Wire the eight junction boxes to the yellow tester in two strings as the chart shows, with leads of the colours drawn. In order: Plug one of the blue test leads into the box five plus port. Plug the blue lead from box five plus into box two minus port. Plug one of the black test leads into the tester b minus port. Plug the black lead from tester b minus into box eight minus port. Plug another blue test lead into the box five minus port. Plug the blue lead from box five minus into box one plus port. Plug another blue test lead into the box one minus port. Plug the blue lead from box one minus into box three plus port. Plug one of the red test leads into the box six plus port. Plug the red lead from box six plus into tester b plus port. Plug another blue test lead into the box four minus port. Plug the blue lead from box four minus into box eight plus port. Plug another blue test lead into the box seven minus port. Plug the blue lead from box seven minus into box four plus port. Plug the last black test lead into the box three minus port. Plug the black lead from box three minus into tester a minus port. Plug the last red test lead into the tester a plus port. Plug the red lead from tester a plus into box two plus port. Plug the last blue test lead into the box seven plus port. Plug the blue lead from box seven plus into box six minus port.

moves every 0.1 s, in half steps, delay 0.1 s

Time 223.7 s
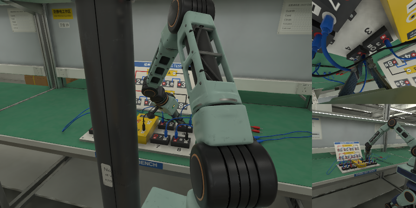C521 R528607472547575546431499572012e521492383

hold
hold
hold
R500508500
R500498500
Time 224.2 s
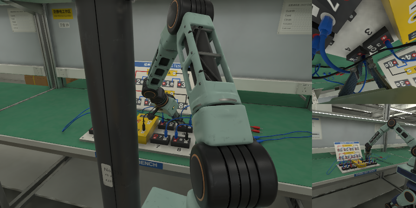C521 R528608472547575546431499572012e520493384

R500496500
hold
hold
R500496500500500500511
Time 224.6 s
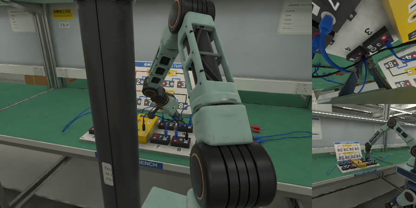C521 R528608472547576545431500572012e521493383

hold
hold
hold
R495486493500500500505
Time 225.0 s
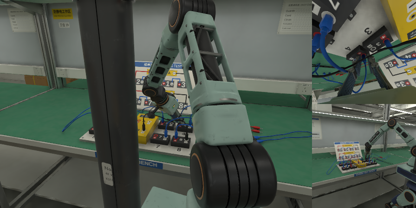C521 R528607472547576545431500572023e521492383

R486462484
R482428477
R484400474
R498382474495502504500
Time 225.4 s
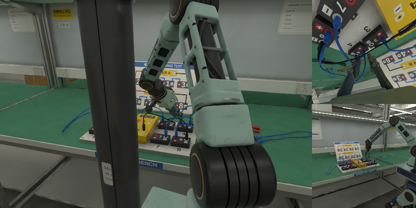C521 R525596469546576545431499572028e521487378

R514378480487504512500e542454440
R531384491480512521500e553472462
R539402495469524534500
R542416497466534544500
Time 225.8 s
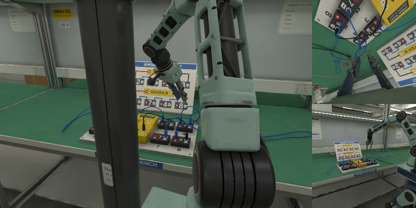C521 R528571465539585534436499576028e529477365

R547436495470538545500
R554450492475544545500
R559464490480550544500
R561478491486552540500
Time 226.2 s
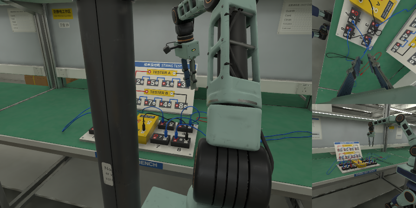C521 R538557464513599507461499592028e540482371

R562488489490554537500
R560494488495556536500
R556498488500556536500
R555502485502558535500
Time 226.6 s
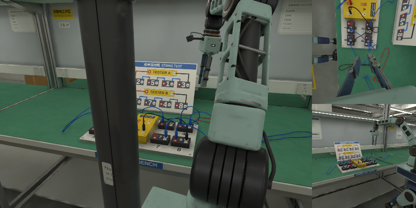C521 R551554461486599501502499600028e551486373

R549504487507558530500e549484453
R548508486510560528500
R546510485513560527500
R541514485515560523500
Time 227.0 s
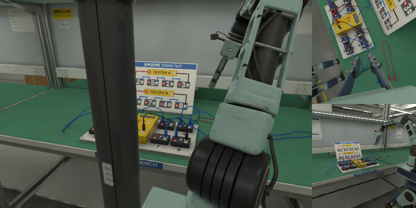C521 R562555458467593517545500589028e561483364

R536518487516558522500
R531522487518560518500
R529524488520560514500
R524526488520562513500
